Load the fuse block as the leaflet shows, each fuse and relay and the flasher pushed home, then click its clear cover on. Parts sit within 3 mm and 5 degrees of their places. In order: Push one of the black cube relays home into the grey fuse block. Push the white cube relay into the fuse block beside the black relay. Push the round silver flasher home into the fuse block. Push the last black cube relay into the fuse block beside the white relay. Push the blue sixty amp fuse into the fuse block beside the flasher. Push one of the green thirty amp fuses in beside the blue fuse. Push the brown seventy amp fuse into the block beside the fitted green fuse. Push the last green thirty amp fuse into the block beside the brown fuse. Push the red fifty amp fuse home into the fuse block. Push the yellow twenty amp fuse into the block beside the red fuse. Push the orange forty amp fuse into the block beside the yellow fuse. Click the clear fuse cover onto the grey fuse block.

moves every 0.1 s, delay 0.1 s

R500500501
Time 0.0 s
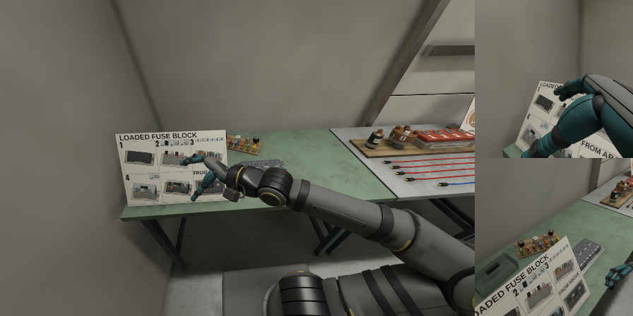C541 R471578321416554490464460584081t513490603i518589604m503590605e590575269

R501499502
R501497504503501498500
R503492509508504494500
R504487515515506489500
R506481520521509484500
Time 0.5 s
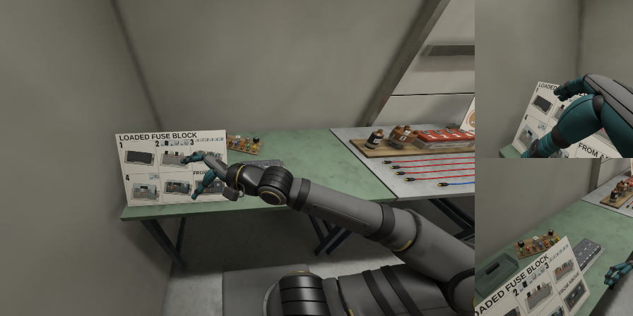C541 R471577323418556494464457583081t513490603i518589604m503590605e589574268

R506476524526510478500e474475477
R505471526529512473500e465471474
R502468527531513468500e457470475
R498467527532513463500e449470479
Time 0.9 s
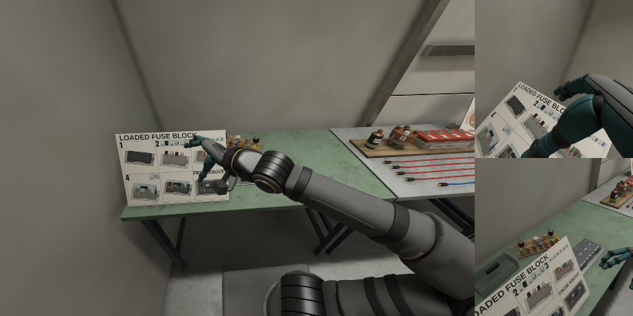C541 R474570332435573522461443572081t513490603i518589604m503590605e580566261

R492467529531513459500e441471485
R486470531529513456500e435473494
R481477534525513455500e432477505
R479484539521512455500e432483518
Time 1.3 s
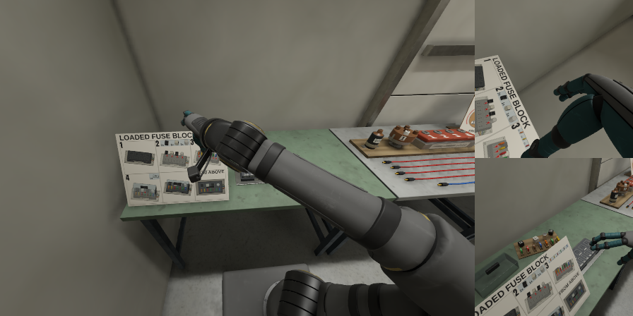C541 R473558343481578559442442557081t513490603i518589604m503590605e560555256

R481491545515511457500e436490530
R487498552509510460500e443496542
R497504559504510465500e453503552
R511509564499511470500e465509558
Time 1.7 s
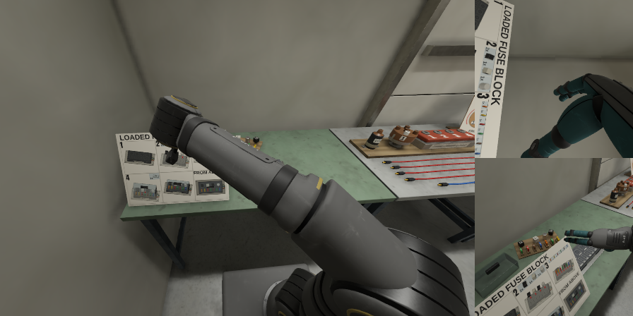C541 R468553358530562573424468557081t513490603i518589604m503590605e537550265

R528512568494511476500e478514562
R545514569490512482500e490518562
R562516567488513488500e501521559
R575518562486514492500e510524554
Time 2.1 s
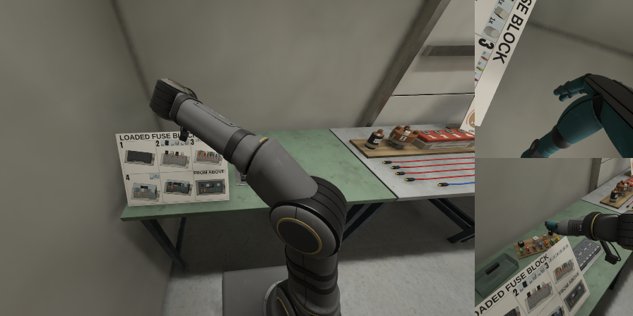C541 R477557381558551563427498568081t513490603i518589604m503590605e527555287

R585520554485515496500e516525548
R588522545485515499500e520524541
R586523534486514502500e522522533
R578522524488512503500e522520525
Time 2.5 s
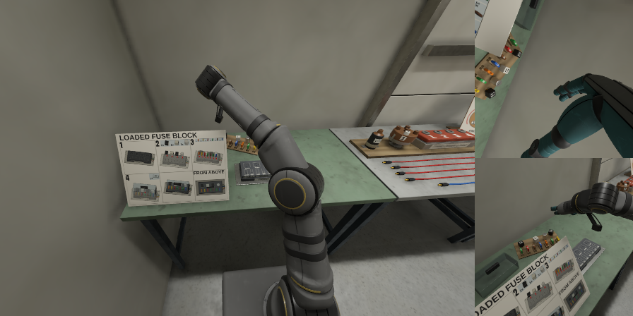C541 R505564401571557542441516579081t513490603i518589604m503590605e532564305

R566519516490510503500e519516519
R550515510492507502500e514512513
R531510505495504502500e508507508
R515505502498502501500e504504503
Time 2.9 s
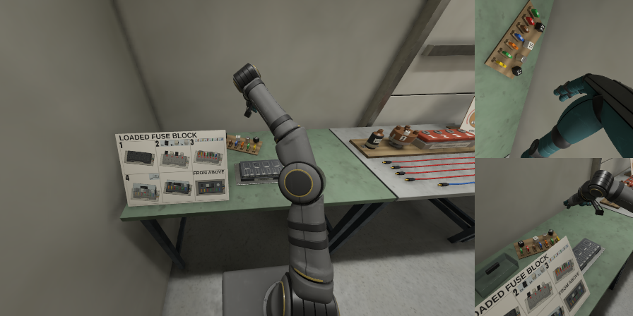C541 R530572407573564524450525583081t513490603i518589604m503590605e539570312

Re502501501
hold
hold
hold
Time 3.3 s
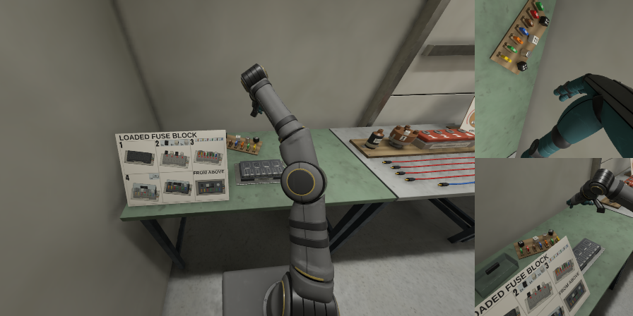C541 R534573408573565522452526584081t513490603i518589604m503590605e540570313

B501500500
B508502500
B520506500
B533510500
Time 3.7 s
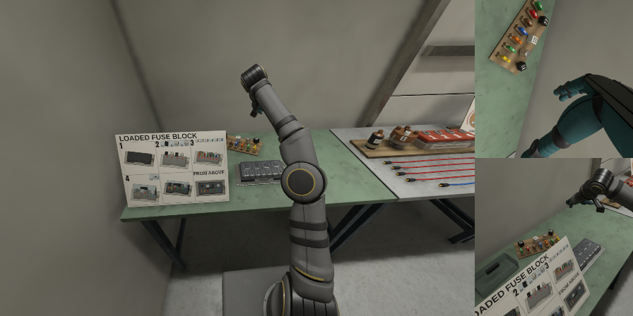C541 R534573408573565522452526584081t513490603i518589604m503590605e540570313

B545513500
B553515501
B557516501
B556516500
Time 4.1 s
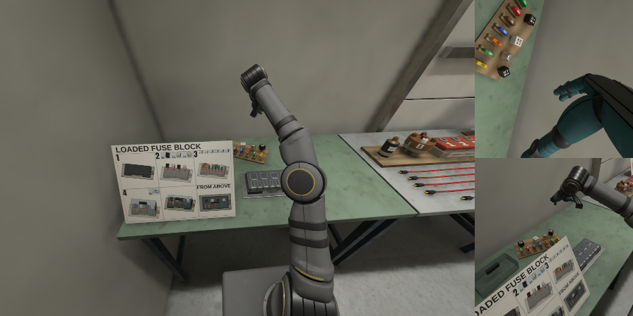C541 R534573408573565522452526583081t513490603i518589604m503590605e541571310

B552515500
B544513500
B532510500
B518505500
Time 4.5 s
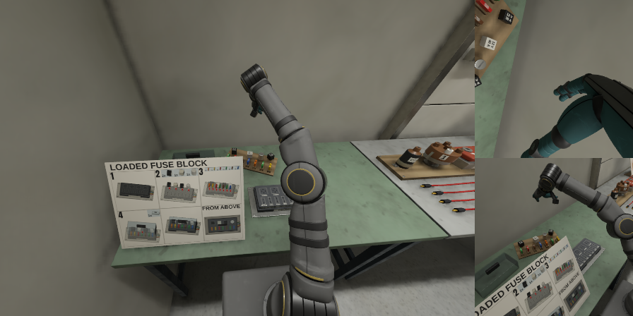C541 R534574407573565522452527583081t513490603i518589604m503590605e541570311

hold
hold
R501499499
hold
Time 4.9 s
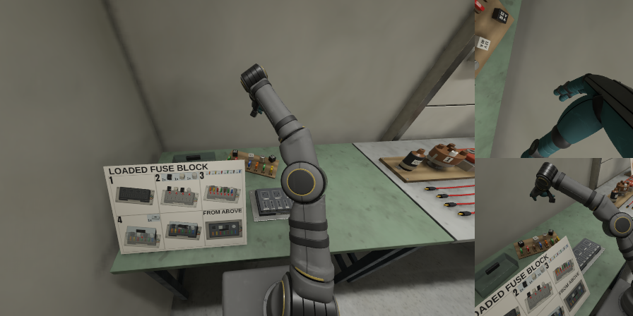C541 R534573408573565522452526584081t513490603i518589604m503590605e540570313

hold
hold
R501505496501500503500t500502501i500498501m500498500
R501513493502500505500t500507501i500493501m500492500
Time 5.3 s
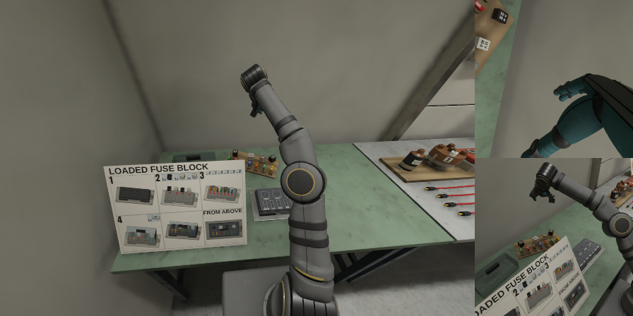C541 R533573408573565522452526583081t513490603i518589604m503590605e540570313

R504524490503500508500t500511501i500489501m500488500
R505534490503500510500t500512500i500488500m500488500
R508544492502500512500t500512500i500489500m500488500
R511551496502499514500t500512500i500489500m500488500e532495481
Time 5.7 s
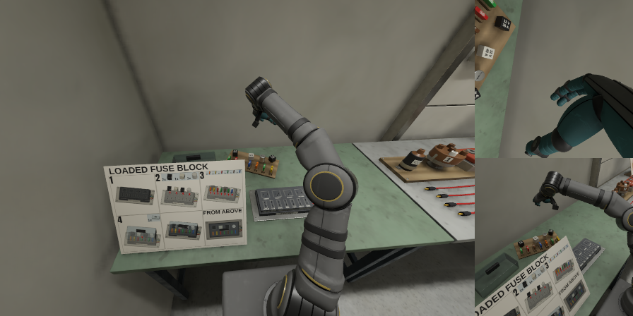C541 R534583405566571524450518584062t513502604i518576605m503577605e550565306

R515554502502499514500t500510500i500494500m500496500e530502488
R518555508501499514500t500502500i500499500m500499500e528508495
R519554512500500513500t500502500i500498500m500499500e525513503
R520552515500500512500t501514498i500490499m500493499
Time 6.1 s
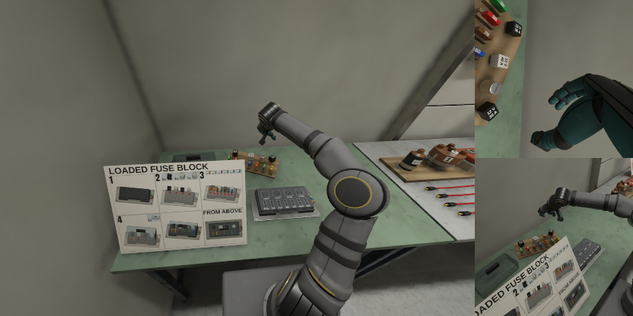C541 R539602406554580527447508584046t513511605i518569605m503570605e560565301

R519548516500500510500t500501500i500498500m500498500
R518543516500499508500m500499500
R514536513500499506500
R510529510500500504500
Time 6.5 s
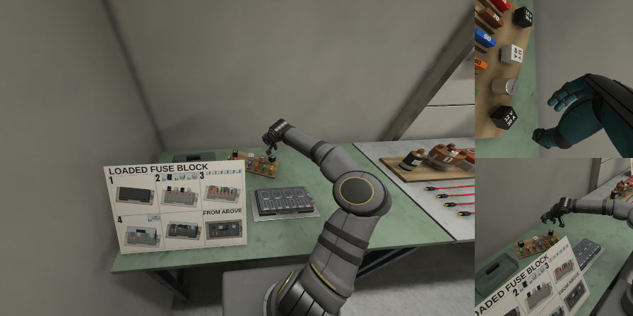C541 R545620411544586526446502584040t513514604i518566605m504567605e567571304

R505518505500500503500
R502508503
hold
R501500500
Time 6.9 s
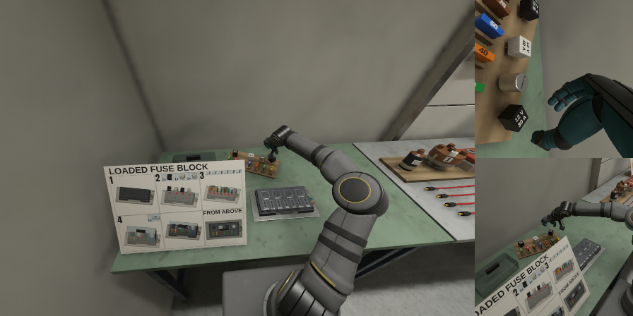C541 R547626413541588526446500584042t513512605i518567605m504567605e569575306

hold
R500501500
R501509500
R501518499
R502524498e503505502
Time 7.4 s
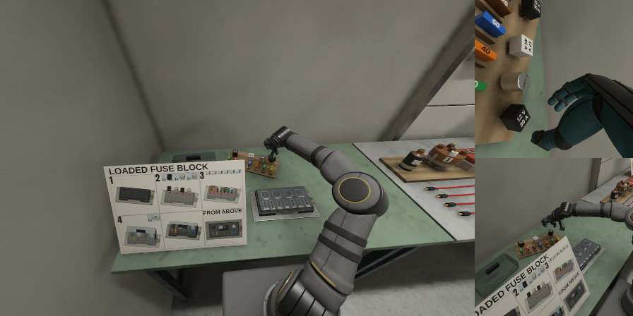C541 R547628413541587526446500584042t513512605i518567605m504567605e570575307

R502525498500501500500e503505503
R502525499
R501522500
R500515500
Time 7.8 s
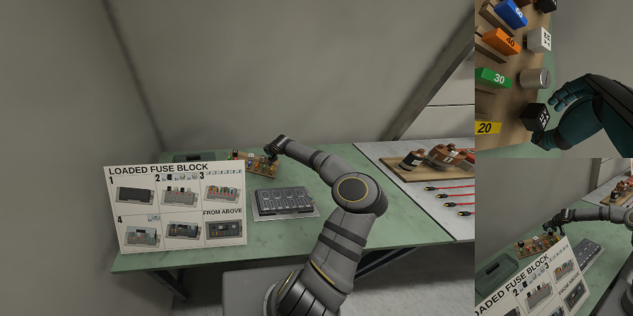C541 R548637413541587526447500585042t513512605i518567605m504567605e570576307

hold
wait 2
Rt500503500i500497500m500497500
Rt500505500i500495500m500495500
Ri500495500m500495500
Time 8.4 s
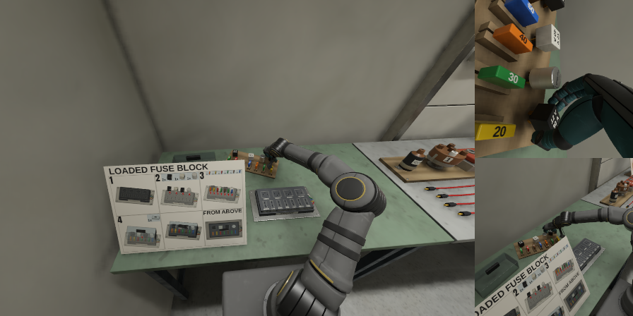C541 R548640413541587526447500585041t513513605i518566606m504566605e570577308

Rt500505500i500494500m500495500
Rt500504500i500494500m500495500
Rt500504500i500494500m500495500
Rt500504500i500494500m500495500
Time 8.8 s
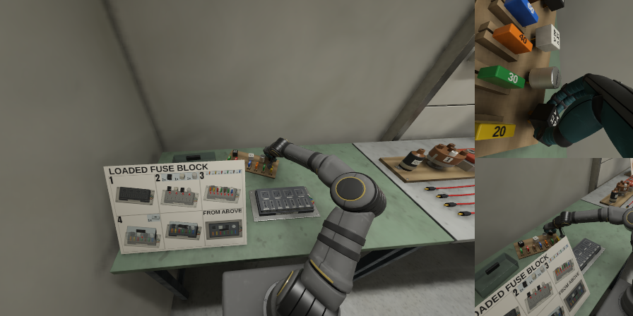C541 R548640413541587526447500585028t513518605i518559606m504560605e570577308

Rt499500500i500499500m500495500
Rt500503499i500497499m500499500
Rt500508498i500495498m500499499
Rt501513497i500493498m500499499
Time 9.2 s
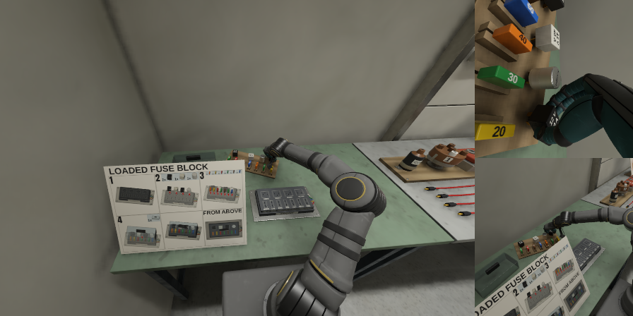C541 R548639413541587526447500585025t513518605i518556606m504556606e570577308

Rm500497498
R500498499i499493498
R500489498500502500500i499492498
R501480495500505500500m500497499
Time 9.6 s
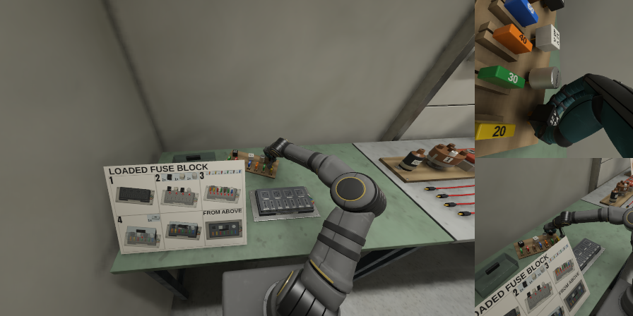C541 R548639412541587526447500585024t513520604i518556605m503557605e570577308

R501476490500512500500
R502477484500518500500
R502481480500522500500
R503485479500523500500e482482489
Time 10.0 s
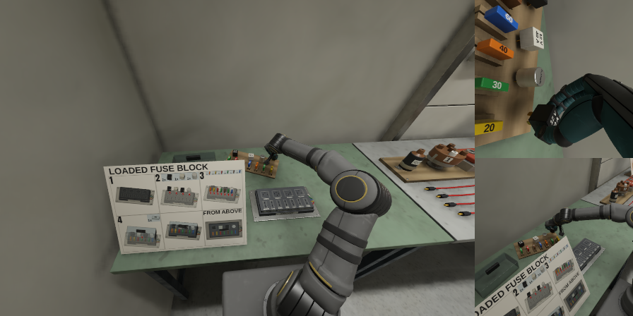C541 R548631408544588519461500592024t513520604i517556605m503557605e567571305

R503489479500524500500e484486492
R502492480500524500500
R503493480499524500500
R503493479499523499500
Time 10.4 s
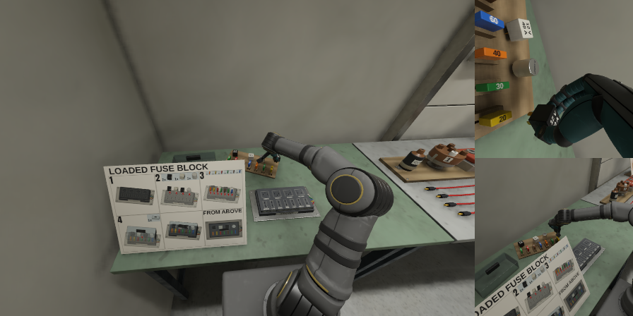C541 R549627400548588506489499599024t513520604i517556605m503557605e561565301

R503494479499523499500
R503495479500523500500
R504496480500524500500
R504496480500524500500
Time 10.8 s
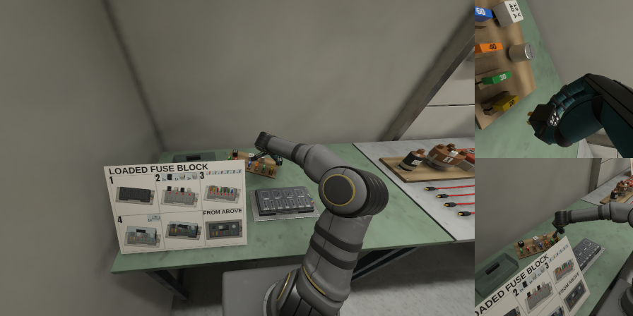C541 R551626392547588492518500598024t513520604i517556605m503557605e556563300

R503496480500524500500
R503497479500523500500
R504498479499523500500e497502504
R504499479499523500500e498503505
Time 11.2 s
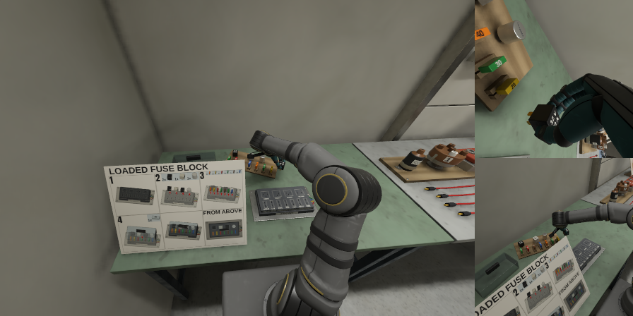C541 R552625384543588479546499589024t513520604i517556605m503557605e552562300

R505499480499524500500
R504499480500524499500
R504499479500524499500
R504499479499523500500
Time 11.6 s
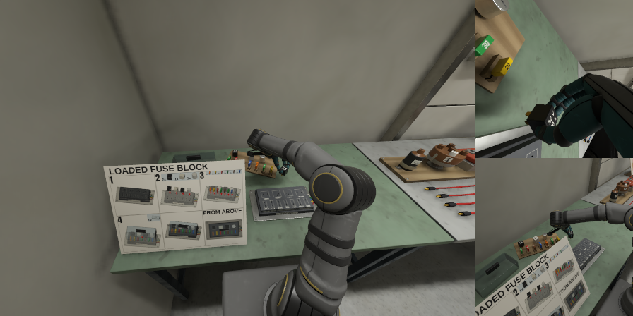C541 R553624376535588467570499571020t513522604i517554605m503556604e551562302

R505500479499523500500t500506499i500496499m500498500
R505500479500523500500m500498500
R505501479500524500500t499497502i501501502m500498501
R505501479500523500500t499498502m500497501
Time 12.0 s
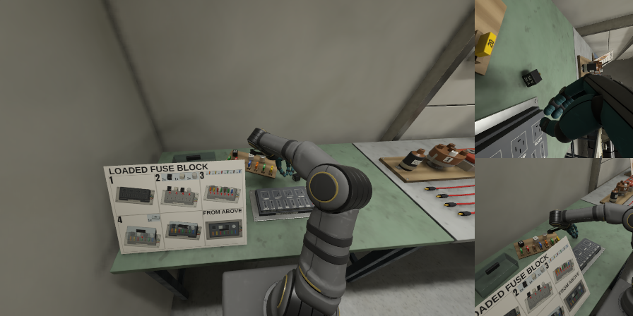C541 R554624368524588458587499548006t513531602i517547603m503553604e550563303

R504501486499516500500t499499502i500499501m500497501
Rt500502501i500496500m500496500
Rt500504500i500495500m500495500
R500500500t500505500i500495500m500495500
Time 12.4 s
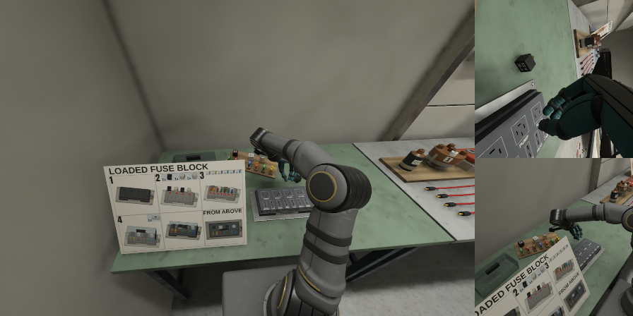C541 R555625364516588454595500532005t513530605i518546605m503549605e550563303

Rt500505500i500496500m500495500
R501499501502501499500t500496500i500506500m500505500
R504496503506505497500t500489500i500510499m500512500
R506494504511510495500t500483500i500517500m500516500
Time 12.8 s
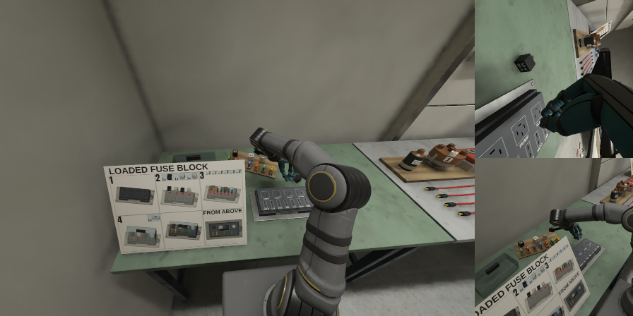C541 R555624364516588455595499531003t513531605i518546606m503547605e550563303

R508495505514513494500t500484500i500518500m500515500
R508498506515513493500
R508501506516514493500i500506500
R508502506516514492500
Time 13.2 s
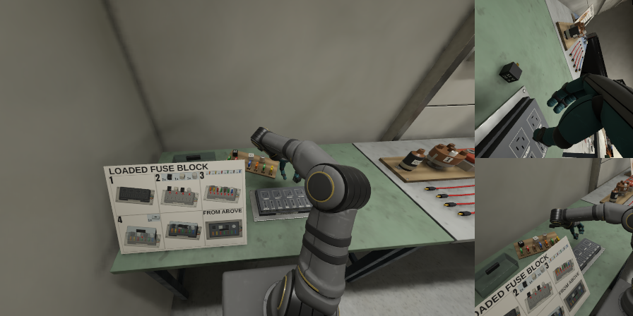C541 R557623366517593468598487515037t513515605i518564605m503564605e549563303

R508502506516514493500
R508502507516514493500
R508503507516514493500
R508503506516514493500
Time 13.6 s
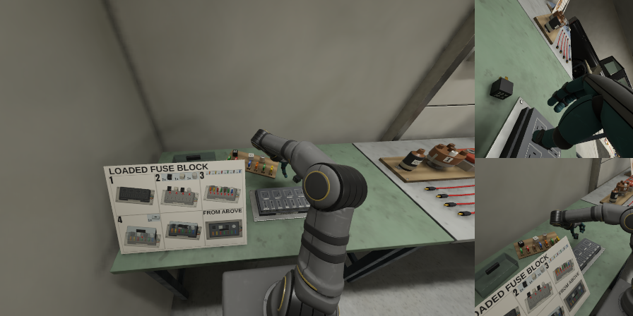C541 R560624369521596484597477494039t513513605i518565605m503565605e548563303

R508504506516514493500
R508504506517514493500
R508504506517514494500
R507505506516514494500
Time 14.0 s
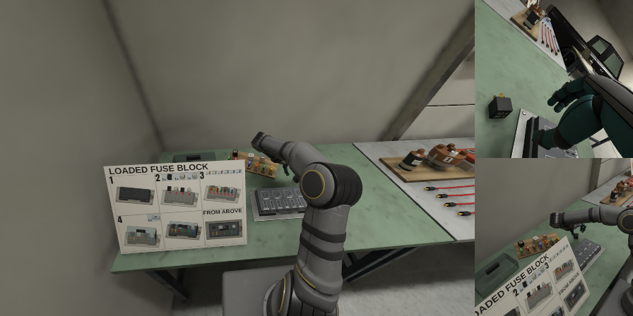C541 R563626371528596499592473472039t513513605i518565605m503565605e548564305

R507505506516514494500e502506507
R508505506516514494500e503507508
R508505506517514494500
R508506507517514494500
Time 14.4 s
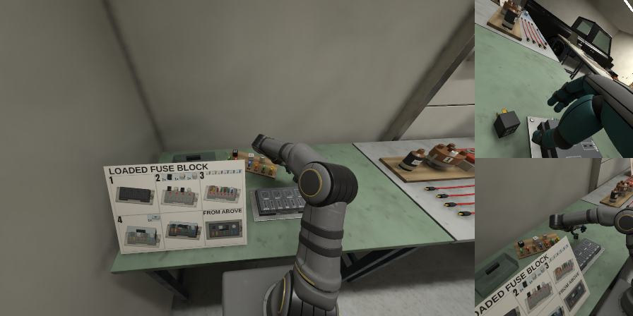C541 R566627374536592513583474451039t513513605i518565605m503565605e548566308

R507507507517514494500
R507507507516513495500
R506506505514511496500
R505506504511509496500e490503505
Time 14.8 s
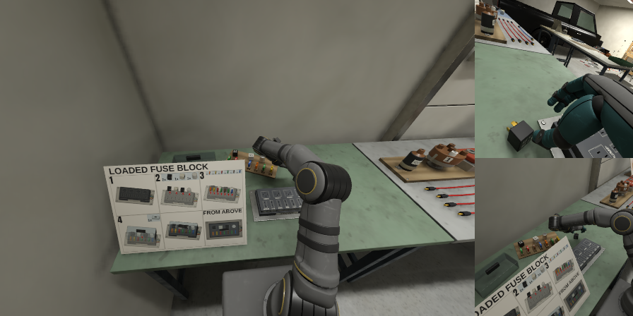C541 R569630377546585524571481433039t513513605i518565605m503565605e548569310

R505506504510509497500e471499503
R504506504510509497500e453499501
R505504505512509497500e446502500
R505505505512510497500e447509502
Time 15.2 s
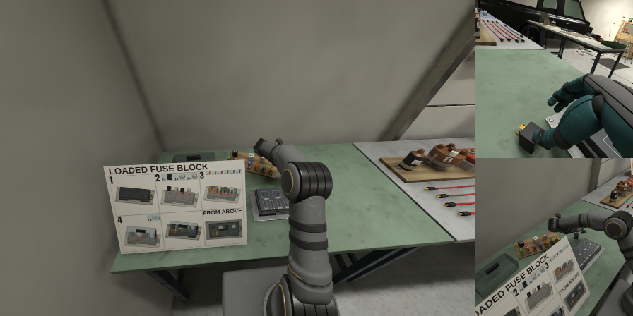C541 R571632378552580529563487423039t513513605i518565605m503565605e539569312

R507508505513511496500e447517505
R507509506514511496500e451524507
R505505505511507496500e466519504
Re483511502
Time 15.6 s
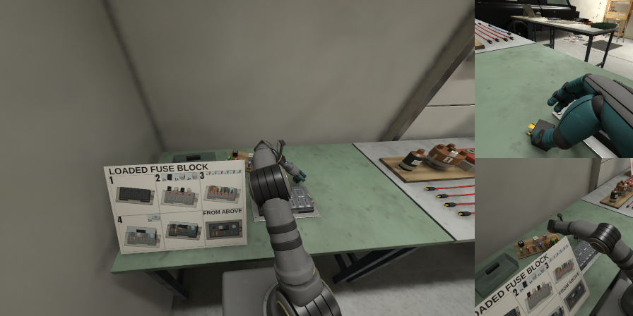C541 R573636380560573534552498414039t513513605i518565605m503565605e521574314

R502499500502501499500
hold
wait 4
R502500500
hold
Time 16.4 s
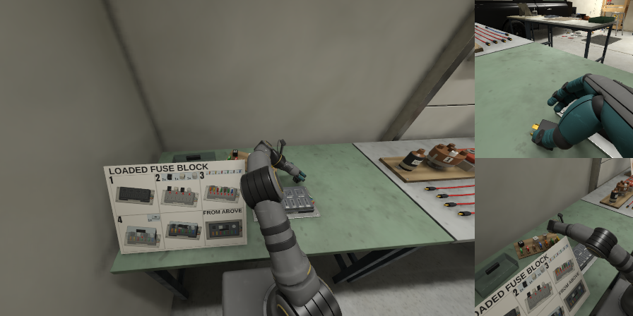C541 R573635381561571536550500413039t513513605i518565605m503565605e516577314

hold
hold
R500506500497501504500
R499513501495501508500
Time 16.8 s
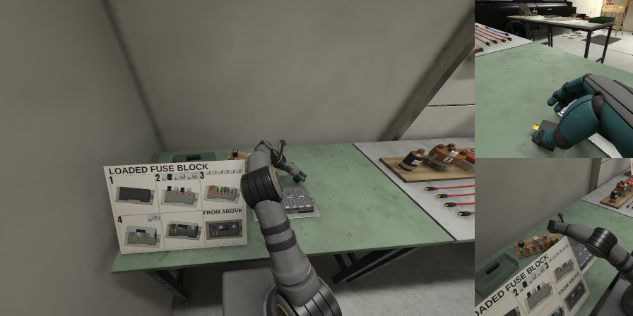C541 R574635381561571535550500413039t513513605i518565605m503565605e517577314

R499518501
R500518501498500504500
R500515500
R501511500
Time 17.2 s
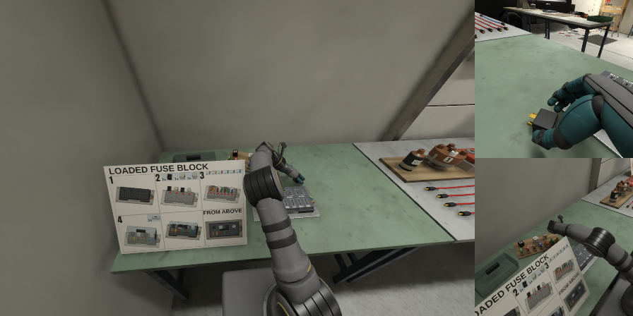C541 R573642381556576532549500413039t513513605i518565605m503565605e518579316

R500506500
hold
hold
hold
R501500500t500504500i500497500m500497500
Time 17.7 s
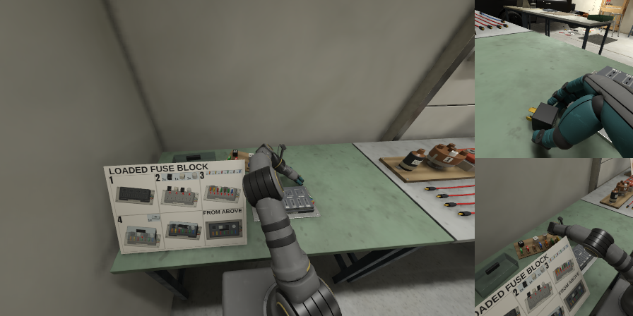C541 R573644381556576532549500413039t513513605i518565605m503565605e518580317

Rt500506500i500495500m500495500
Ri500495500m500495500
Rt500505500i500495500m500495500
Rt500505500i500494500m500495500
Ri500494500m500495500
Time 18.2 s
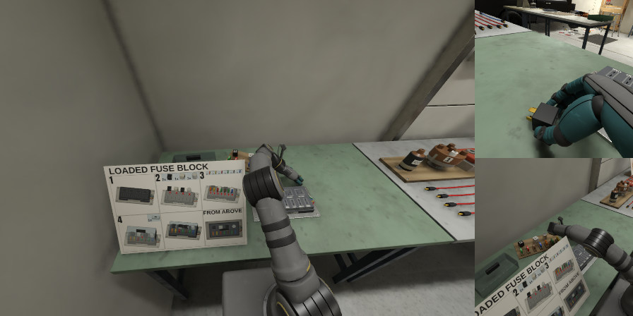C541 R573644381556576532549500413028t513519605i518560605m503560605e518580317

Rt500501500i500499500m500499500
Rt500506498i500497499
Rt501511497i500495498m500499499
Rt501512497i499493498m500497499
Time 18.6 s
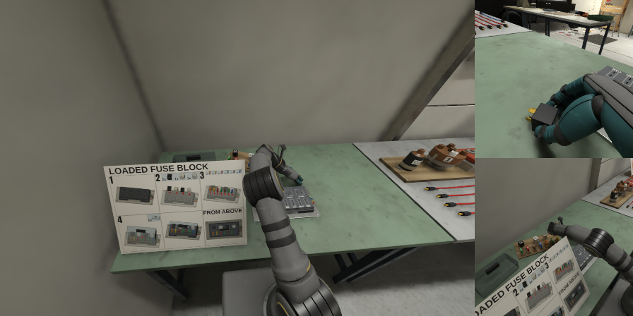C541 R573644381556576532549500413025t513520605i518557606m503558606e518580317

R500498500
R500490499498499501500i499492498m500495498
R499482498496498501500i500492498
R497480496490496502500
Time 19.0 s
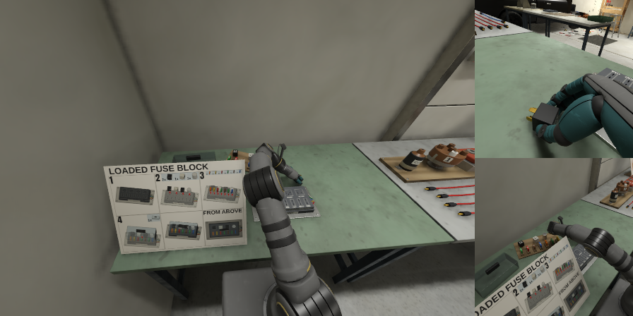C541 R573642381555577531550499413024t513521604i517557605m503558605e518580317

R495483494484494503500
R494486492480492504500
R494489492479491505500
R494490491479491505500
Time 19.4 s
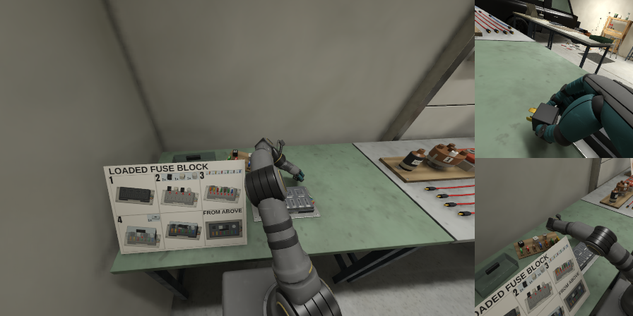C541 R571636378550584520557485419024t513521604i518557605m503557605e519578315

R494491492479491506500
R494492492479491506500
R494493492480491507500
R494493492480492507500
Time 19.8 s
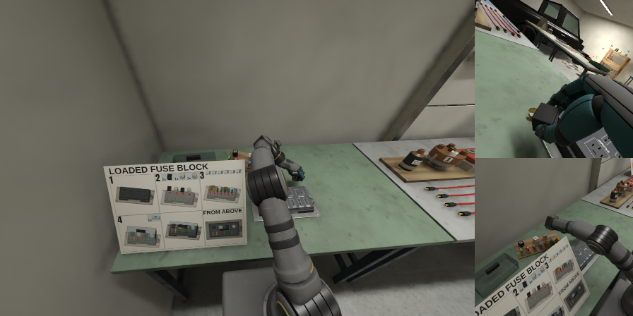C541 R568633375543590502567470432024t513521604i518557605m503557605e520577315

R494493492480492508500
R494494492480492509500
R494494492480491509500
R494495491480491510500
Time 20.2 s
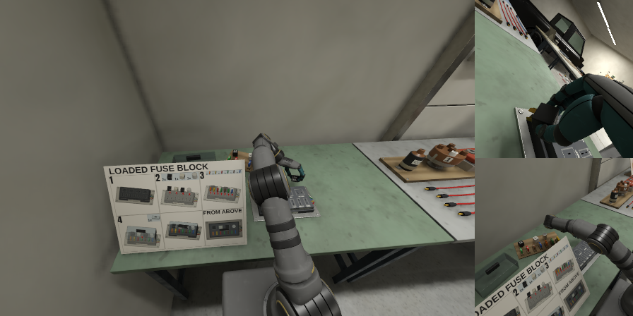C541 R566631371534593483577462449024t513521604i518557605m503557605e521576315

R494495492481491510500
R494495492481492511500
R494495492482491511500
R494495491482491512500
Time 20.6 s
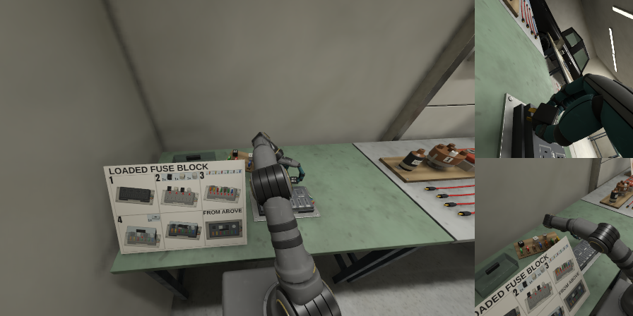C541 R563629367525590464587463467024t513521604i518557605m503557605e522576315

R493496491482491512500
R493496492482492513500
R494497492483492513500
R494497492483492513500
